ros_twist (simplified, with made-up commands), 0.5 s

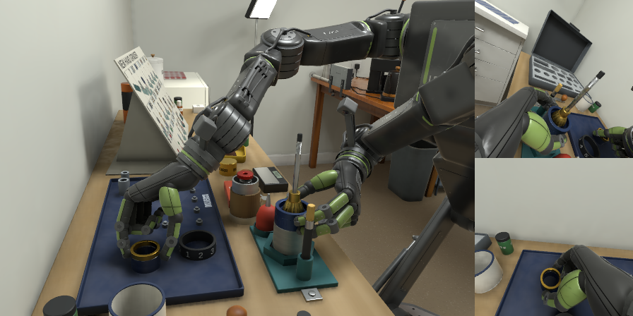R 730 -56 29, 29 41 -86, 83 -56 1, 26, tips 15 17 124, 15 73 126, 6 43 74, -10 40 65, -21 39 59. L 519 25 75, 90 -23 -37, -24 -97 1, 47, tips 15 -16 124, 24 -78 125, 6 -78 125, -10 -43 56, -22 -42 50. Base. Camera 859 405 350, -49 -80 -35, -86 51 3

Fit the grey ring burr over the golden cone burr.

right_twist: {linear: {x: 0.000, y: 0.002, z: 0.011}, angular: {x: 0.00, y: 0.00, z: 0.00}}
right_gripper: {position: 0.008}
right_thumb: {thumb_x: 0.002, thumb_y: 0.023, thumb_z: -0.003}
right_index: {index_x: 0.001, index_y: -0.018, index_z: -0.003}
right_middle: {middle_x: 0.000, middle_y: 0.000, middle_z: -0.009}
right_ring: {ring_x: 0.000, ring_y: 0.000, ring_z: -0.009}
right_little: {little_x: 0.001, little_y: 0.002, little_z: -0.009}
left_twist: {linear: {x: 0.000, y: 0.000, z: 0.000}, angular: {x: 0.00, y: 0.00, z: 0.00}}
left_gripper: {position: 0.033}
left_thumb: {thumb_x: 0.000, thumb_y: 0.000, thumb_z: 0.000}
left_index: {index_x: 0.000, index_y: 0.000, index_z: 0.000}
left_middle: {middle_x: 0.000, middle_y: 0.000, middle_z: 0.000}
left_ring: {ring_x: 0.000, ring_y: 0.000, ring_z: 0.000}
left_little: {little_x: 0.000, little_y: 0.000, little_z: 0.000}
cmd_vel: {linear: {x: 0.000, y: 0.000}, angular: {z: 0.000}}
